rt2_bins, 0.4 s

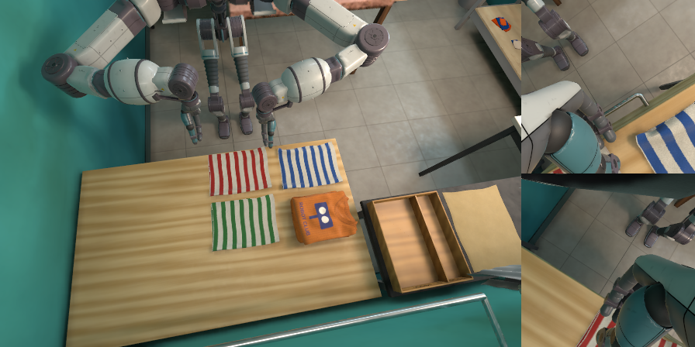R 620 -169 953, 72 -1 -70, -70 -1 -72, 18, tips 21 38 153, 30 77 155, 6 77 155. L 624 147 830, 72 1 -70, 70 0 72, 19, tips 21 -38 153, 30 -77 155, 6 -77 155. Base. Camera 1107 -4 1814, -32 8 -94, 16 99 3

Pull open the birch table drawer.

0 128 128 146 128 128 128 215 128 128 128 128 128 128 128 128 128 128 128 129 128 128 128 214 128 128 128 128 128 128 128 128 128 128 128 128
